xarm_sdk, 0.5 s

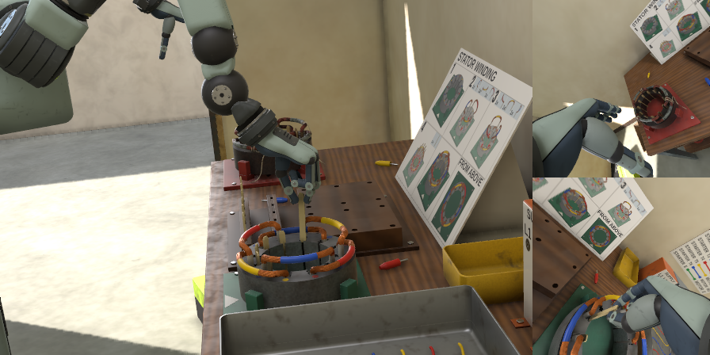R 410 -390 146, 1 0 -100, 84 -54 1, 1, tips 12 29 104, 13 48 106, 5 37 61, -8 34 54. L 424 234 298, 1 0 -100, -100 0 -1, 81, tips 13 10 103, 18 -89 104, 3 -89 105, -11 -90 102. Base. Camera -48 -1507 574, 32 89 -31, 92 -37 -10
right.set_servo_cartesian([410.2, -390.4, 145.9, 179.7, -0.4, 57.6])
right.set_gripper_position(11)
right.move_thumb(12.3, 28.7, 104.2)
right.move_index(13.3, 47.9, 105.7)
right.move_middle(4.8, 36.7, 60.7)
right.move_ring(-8.3, 33.7, 54.3)
left.set_servo_cartesian([424.3, 234.3, 297.6, -179.5, 0.1, -90.0])
left.set_gripper_position(850)
left.move_thumb(12.6, 10.3, 103.3)
left.move_index(17.7, -89.0, 104.3)
left.move_middle(3.3, -89.5, 105.3)
left.move_ring(-10.5, -90.1, 102.1)
base.move(0.0, 0.0, 0.0)

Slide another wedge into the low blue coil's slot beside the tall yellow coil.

right.set_servo_cartesian([409.5, -389.7, 141.3, 179.7, -0.4, 57.6])
right.set_gripper_position(0)
right.move_thumb(12.7, 30.5, 104.1)
right.move_index(13.2, 45.8, 105.1)
right.move_middle(4.7, 36.5, 61.3)
right.move_ring(-8.3, 33.8, 54.2)
left.set_servo_cartesian([424.0, 234.2, 297.7, -179.5, 0.1, -90.0])
